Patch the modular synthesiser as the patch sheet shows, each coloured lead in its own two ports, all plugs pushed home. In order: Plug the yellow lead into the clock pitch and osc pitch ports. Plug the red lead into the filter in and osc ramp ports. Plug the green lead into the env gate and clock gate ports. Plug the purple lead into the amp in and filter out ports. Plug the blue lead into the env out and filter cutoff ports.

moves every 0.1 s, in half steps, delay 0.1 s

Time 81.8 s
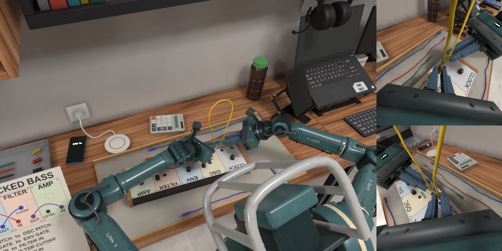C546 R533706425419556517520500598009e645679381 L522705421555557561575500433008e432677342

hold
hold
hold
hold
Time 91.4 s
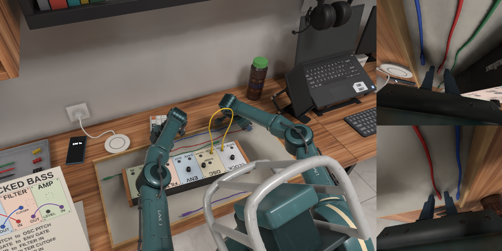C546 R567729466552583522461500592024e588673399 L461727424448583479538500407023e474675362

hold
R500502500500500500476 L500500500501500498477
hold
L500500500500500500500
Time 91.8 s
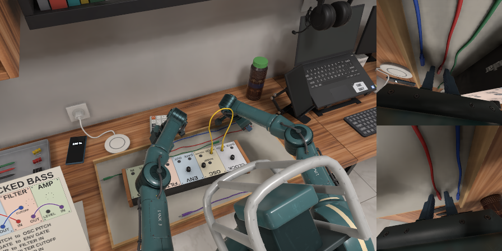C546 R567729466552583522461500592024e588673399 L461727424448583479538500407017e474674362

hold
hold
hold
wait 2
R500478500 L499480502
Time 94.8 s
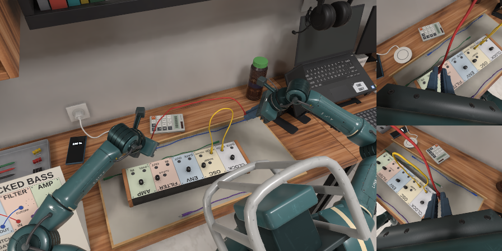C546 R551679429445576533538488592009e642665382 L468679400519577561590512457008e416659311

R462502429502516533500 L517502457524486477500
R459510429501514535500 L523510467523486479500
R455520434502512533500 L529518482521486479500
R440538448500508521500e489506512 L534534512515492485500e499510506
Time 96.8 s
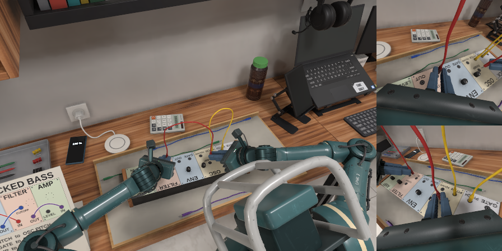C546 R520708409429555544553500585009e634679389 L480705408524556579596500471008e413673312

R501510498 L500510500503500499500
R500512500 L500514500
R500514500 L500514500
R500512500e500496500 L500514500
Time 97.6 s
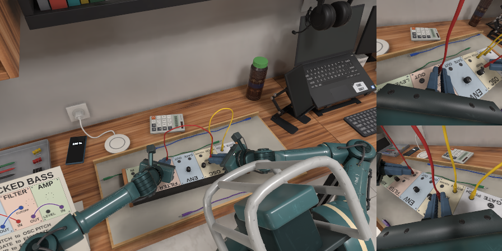C546 R520712408429555544553501585009e634680389 L480710408524555580596500471008e413676311

hold
hold
hold
R500516500497500496500 L500518500496500500500
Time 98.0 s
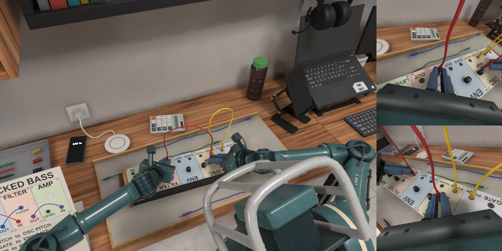C546 R520712408429556544553500585009e634681389 L480710408524554580596500471008e413676311

R500526500496500495500 L501526498495500502500
R502528501496500495500 L501528498493500501500
R502532501494500494500 L501534498
R502532501 L501534498490500501500
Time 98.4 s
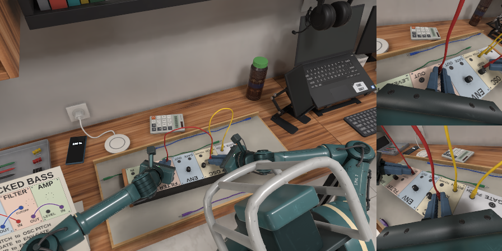C546 R520714408430556543552500585009e634682389 L480712408524555580596500471008e413677312

R500526500 L501526498
hold
L501528498
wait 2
R500516500496500495500 L500518500494500499500
R500508500497500498500 L500508500497500498500
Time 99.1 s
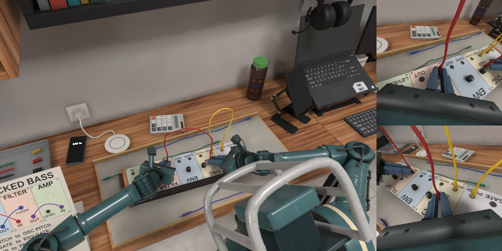C546 R520714408429556544552500585009e634683389 L480712408524555580596501471008e413678312

R499502502 L500502500
R499498502498502499500 L502496501498500499500
R499496502 L502496501500500500500
hold
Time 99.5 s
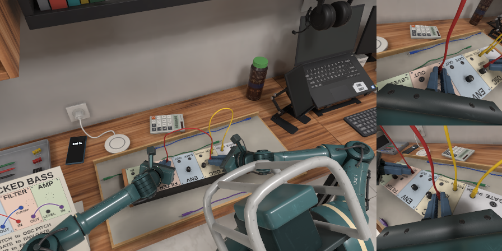C546 R520714408429556543552501585009e634682389 L480712408524555580596500471008e413678311

hold
hold
R500498500 L500498500
R500500500502500501510 L500500500501500498510
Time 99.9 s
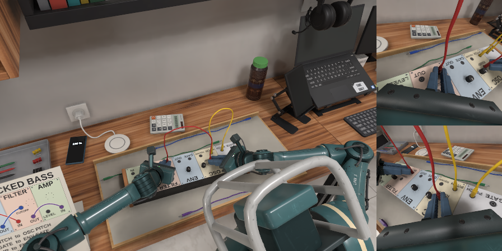C546 R520714408430557543553501585009e634682389 L480712408524555580596500471008e413678312

R500500500502500501507 L500500500500500500507
L500504500500500500500
hold
R500502500
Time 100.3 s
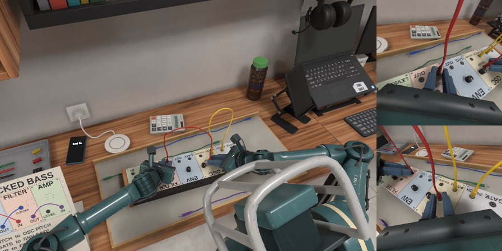C546 R520714408430556544553500585016e634682389 L480712408524555580596500471015e413678312

hold
hold
R515486490 L495484481
R534466480 L487468461
R555444476500498500500e557464463 L480456445499500502500e485472441
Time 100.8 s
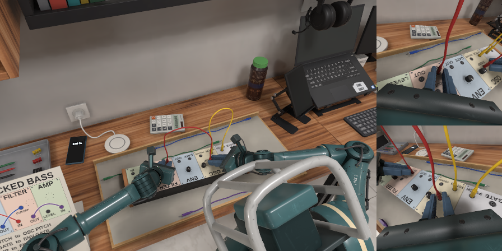C546 R521713408430557544553500585016e635682388 L480711407524555580596500471015e412678310

R566432480500498496500 L475458443496502503500e486476435
R566428493497494485500 L472472452488506509500e491478449
R561432506497488473500 L471490466479510518500
R553440516496484466500 L474502477474514522500
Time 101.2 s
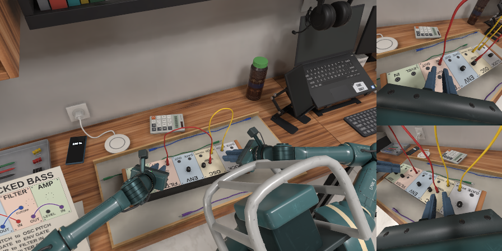C546 R534700404432560542551498586016e646674380 L475703395524558578595502469015e410673298

R547446515497482464500 L476502477473514524500
R543448513497482464500 L476502477473514524500
R545450514497482464504 L477502480471514523504
R543450517495484463500 L475502484471514523500
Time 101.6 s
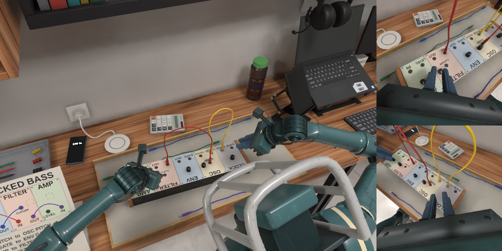C546 R544688407444576533539489591016e647666378 L469703390520576562590511459015e410668298

R537454523495484463506 L468502487473514524503
R522462539497484464500 L453500494473514524500
R505472560497484464500 L435500505473514524500
R487484582497484464500e417458538 L419500519474514522500e511480529
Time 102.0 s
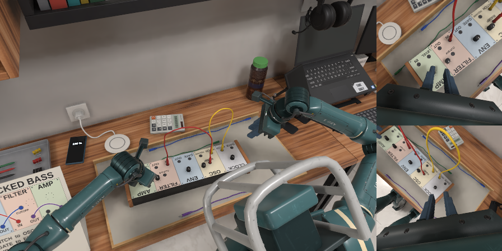C546 R552678413462589525523483596022e640659382 L462703387511589544583516447022e412665303

R474494596499486465500 L409500527474514522500
R471498603500486468500 L403500531474514522500
R469502602500486468500 L404502529477512521500
R467506596500486468500 L411502528477512521500
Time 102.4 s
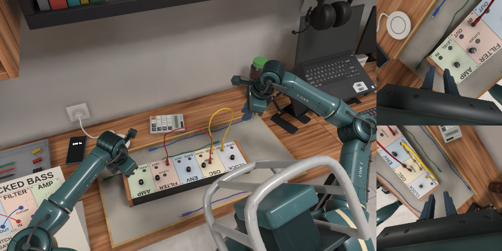C546 R548676432483597520507481598022e620651390 L444703392500597525574517435022e415661310

R468512587500486468500 L416502527476512523500
R470528566500486468500 L435506523476514523500
R470546541499486465500 L454512518475514525500
R471564518500484463500 L475516511475514525500
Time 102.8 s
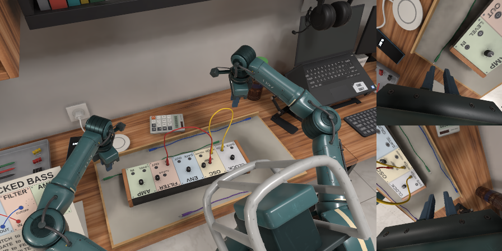C546 R541678449504599517492484598022e593649393 L427704398487599508565515426022e419660320

R472576505500484463500 L489520508473514524500
R473578494500484463500 L494520506473514524500
R474576490500484463500 L497520505473514524500
R475572488499484465500 L498518503473516524500
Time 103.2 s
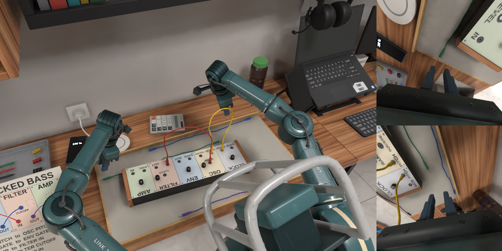C546 R536693451528595517476489597022e577654393 L423707400470595491555510417022e426659331

R476568486498484467500 L498514503473516524500
R477564480498486471500 L499510502479512521500
R480562475498490478500 L501506503485508515500
R485554478500494488500 L500512500491504509500
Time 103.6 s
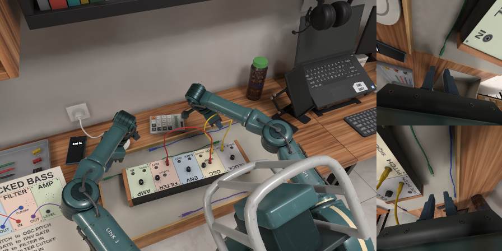C546 R531708447547586520464498593022e565662392 L423711400453586478545502411022e433660339

R492544486 L500520500
R496528495 L500518500
R498514499500500500500 L500510500
L500504500
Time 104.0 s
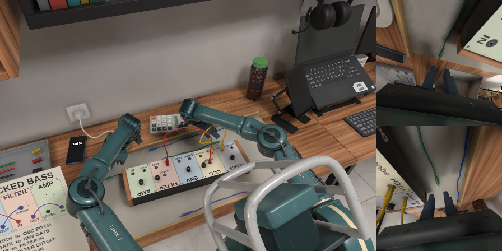C546 R528717444551583521461500592022e564667392 L423714400449583476543500410022e435661341

L500502500
hold
hold
R503510504 L501514503500506500500
R503522506 L501530503500512500500
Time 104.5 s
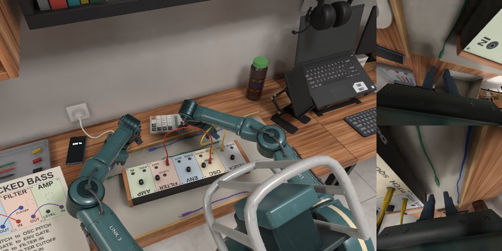C546 R528717444551583522461500592022e563667392 L423714400449583476543500410022e434661341

R502536505 L502542501
R499542502 L502542501e500510500
R499540502 L500536500
R502530501 L500526500
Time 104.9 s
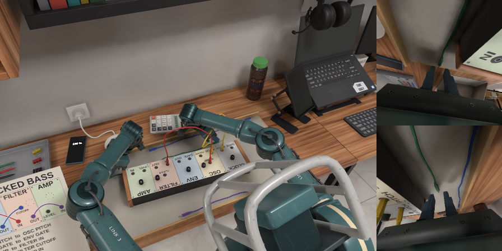C546 R529724445551583521461500592022e563671392 L423722401448583478538500408022e434664341

R500520500 L500520500
R500514500 L500516500
R500508500
R500504500
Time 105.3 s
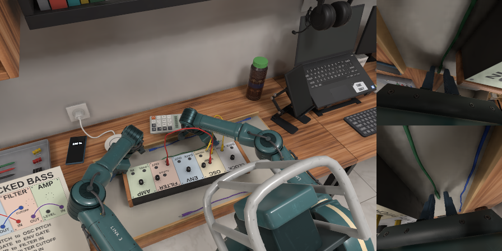C546 R529729445551583522461500592022e563673392 L423727401448583478538500408022e434666342

hold
R500500500500498500478 L500502500500500500478
hold
hold
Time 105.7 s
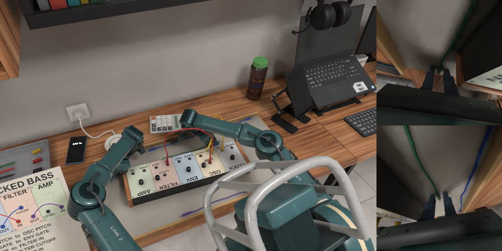C546 R529729445551583522460500592015e563673392 L423727401448583479538500408018e434666342

hold
hold
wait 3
R498476499 L500480500
R498448499501502503500 L500456500501500498500
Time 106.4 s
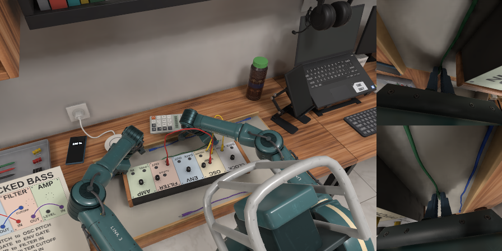C546 R529729445551583522460500592009e563673393 L423727401448583479538500408008e434666342

R501424498501506510500 L502432501508496493500
R503418499503510520500 L502426501514492487500
R504430500502514529500 L503438502520488481500
R504450500504516534500 L508456502524486477500
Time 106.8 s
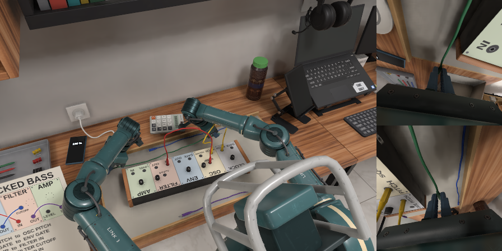C546 R529716445546586521464496593009e567665393 L423715401453586482541503409008e432660338

R506466501504518534500 L510468503526484478500
R507472499504518534500 L511472504526484478500
R507474499504518534500 L515474506524484477500
R507476499504516534500 L516476504525484475500
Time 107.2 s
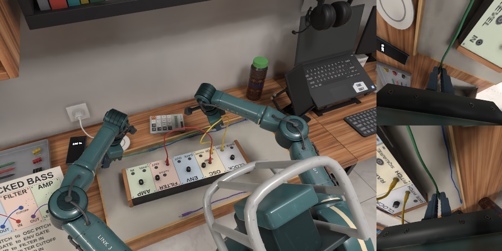C546 R530707445526595519478486597009e580660396 L426707402469595494552512415008e427658331

R507476499504516534500 L516476504527486476500
R509476500503518536500 L516476504526486478500
R510476499505518537500 L522478505524486477500
R513478493506516535500 L528480504524484477500
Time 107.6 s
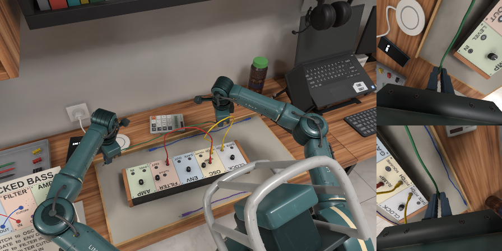C546 R531702445506598520493480598009e594659397 L428702402484598508562517423008e422658324

R515482485504516534500e577504493 L538482501525484475500
R520484481503518536500 L548484497527486476500
R523486479503518536500 L556486494526486478500
R525488475504516534500 L558486494524486477500
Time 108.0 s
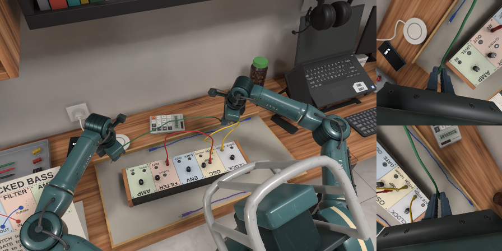C546 R534698443484596524511477597009e611660395 L435698403499597525573518434008e417660316

R523488474504516534500 L560486495525486475500
R524488472504516534500 L563488494525486475500e485508464
R528492470504518534500 L570492493524486477500e488506468
R530496466503518536500 L575494493524486477500
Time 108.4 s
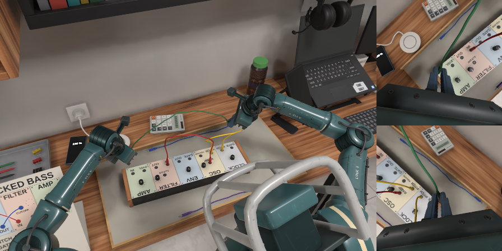C546 R540695437461587531531480593009e628665390 L449695401512588546583516447008e414663309

R531498465503516536500 L580498492525484475500
R532500463504516534500 L584500492525484475500
R532502463504516534500 L586500493526486478500
R531504465504516534500 L587500496526486478500
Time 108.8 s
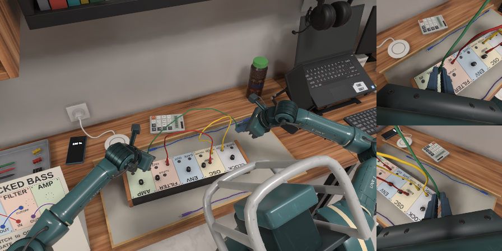C546 R545694430446575539545487588009e645671381 L464694400519577561590511458008e412665305

R526508469505516532500 L590504499524486477500e508506527
R516514475504514530500 L593508510522488478500e516506550
R496526486501508519500 L594514529512492486500e527502579
R479538500 L587522549506498494500e542500597
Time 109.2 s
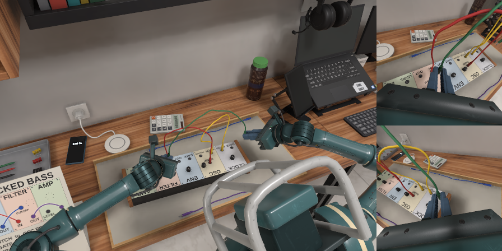C546 R551695423435559548558497581009e657677368 L483694400523561576595503469008e414667311

R462540520 L565528561
R455536532 L541530562
R465534526 L519532545
R483532514 L506532522
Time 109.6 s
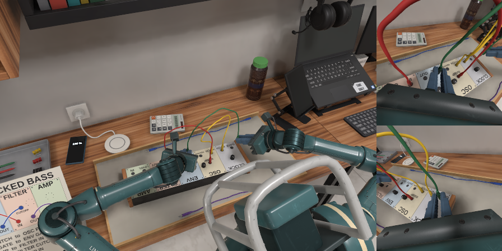C546 R545703425433556549560500580009e652679374 L500700412525557579596499470008e422668329

R495522504502502501500 L499522506
R498512499 L499512502
hold
hold
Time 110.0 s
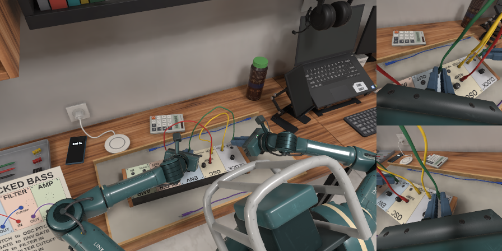C546 R542708427433555550560500580009e651681376 L501705415525557579596500470008e424671331

R502500501
hold
hold
hold
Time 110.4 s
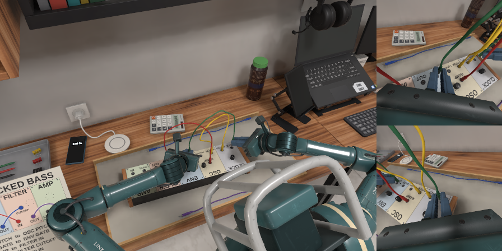C546 R543708427433555550560500580009e651681376 L501705415525557579596500471008e424671331

hold
hold
R500504500498500499500 L500504500
R500506500 L500508500502500501500
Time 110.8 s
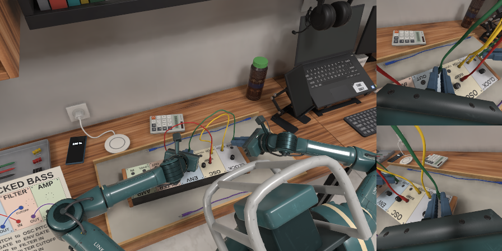C546 R543708427433555550560500580009e651681376 L501705415525557579596500471008e424671331

R500510500 L500512500
R500510500 L501514498
R500512500 L500514500
R500512500 L500514500e500500500
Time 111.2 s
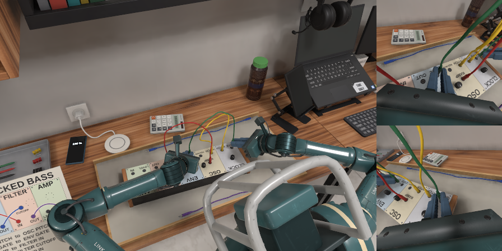C546 R543710427434556550560500580009e651681376 L501707414524556579596500471008e424673331

R500512500e503496499 L500514500
R500512500 L500512500
R500510500
L500508500
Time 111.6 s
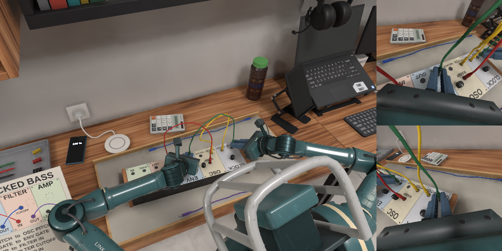C546 R543712427433555550560500580009e651681376 L501709415524555580596500470008e424673331

hold
hold
R500516500497500496500 L498516499496500503500
R500524500496500495500 L498526499495500502500
R500530500494500494500 L498532499493500501500
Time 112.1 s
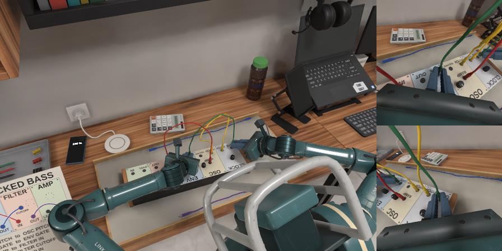C546 R543713427433555550560500580009e651681376 L501710415524555580596501470008e424674332

R500532500 L498532499492498502500
R502532501494500494500 L498532499
R503524499 L499526497
hold
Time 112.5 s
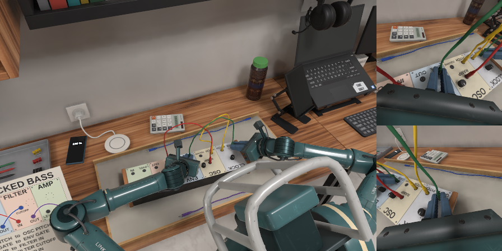C546 R543715427434556550560500580009e650682376 L501712415524556579596501471009e424675332

R503526499
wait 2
R500516500495500497500 L498516499493500501500
R500508500497500498500 L500508500496500500500
R500500500 L500502500498500499500
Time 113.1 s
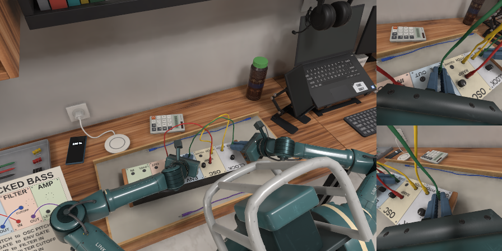C546 R543715427433555550560500580009e651682376 L501712415524556580596501471008e424675332

R500496500498502499500 L499498502
L499496502
hold
hold
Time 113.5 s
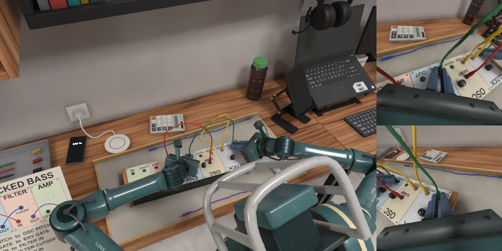C546 R543715427434556550560500580009e650682376 L501712415524557579596500471008e424675332

L500498500
R500498500502498501510 L500500500503500499510
R500500500502498501507 L500500500502500501507
hold
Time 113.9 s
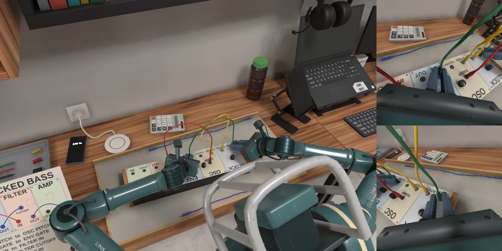C546 R542714427433556550560500580015e650682376 L501712415524556579596500471009e424675332

L500502500500500500500
hold
hold
R516486488 L495486481
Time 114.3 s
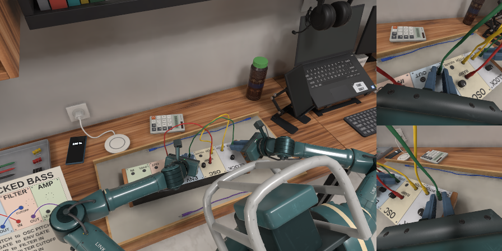C546 R543715427433556550560500580016e651682376 L501712415524556579596501471015e424675332

R532468475498500499500 L489468462
R554454461499500497500 L488454439499502502500e478468461
R566456455498496492500 L490454423493504505500e478456453
R567470457497490480500 L496468420486508513500e486454463
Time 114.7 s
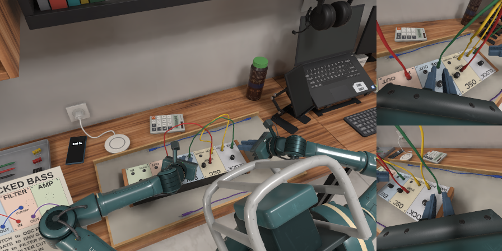C546 R551708421434557549560500580016e656680369 L499705405524557579595501470015e420672327

R560486462496486470500 L503488429479512518500e497458480
R552496467496484466500 L507498438475514520500e505456491
R550498468494482465500 L510500441475516520500
R549500470494482465500 L510500441476516523500
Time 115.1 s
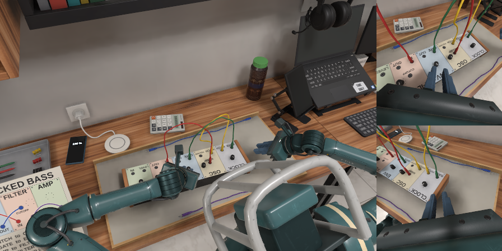C546 R563705413443571542550490586016e662677360 L499702390522571567592508461015e419662321

R550498473494482465503 L509498443477516521503
R550498473494482465500 L508498445477516521500
R550498473494484465503 L508498445475514520503
R548498472494484465500 L508498445475514520500
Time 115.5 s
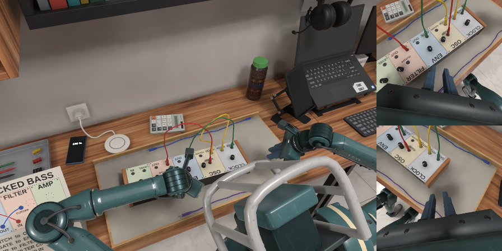C546 R573704408455583533537483591019e663677358 L501702379518582554586514450018e421656321

R547498473494484465500 L509496448477516521500
R546500480494484465500 L505498455477516521500
R542502487494484465500 L502500464477514521500
R537502495496482466500 L498504478477514521500e528476524
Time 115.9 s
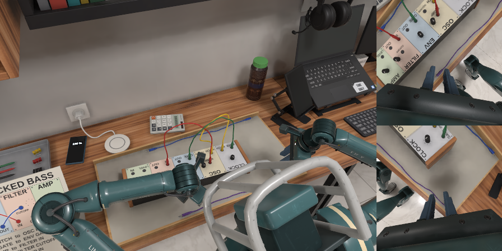C546 R583704402474593526521479596021e663675359 L502701368509592537577517439021e426650325

R533504502496482466500 L495506488477514521500
R530506508494484465500 L494506494475516520500
R529506509494484465500 L492506498475516520500
R528506511496484466500 L492506498477514521500
